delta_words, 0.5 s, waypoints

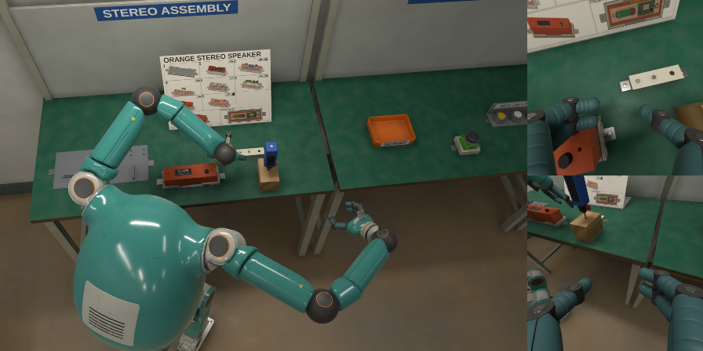R 340 1463 737, -42 58 69, 85 0 52, 62, tips 0 -40 145, 12 39 147, -12 39 147. L -60 1509 990, -1 84 54, 99 9 -12, 49, tips 0 40 139, 12 -26 130, -12 -28 131. Base. Camera 1591, 4 86 51, 100 -5 0

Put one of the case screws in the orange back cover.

R right 0 open 1t500500500i500500500m500500500 L right 29 down 10 away 32 tipnear 19 cw 7 tipleft 5 close 28t500484490i500512501m500515500 B500500500
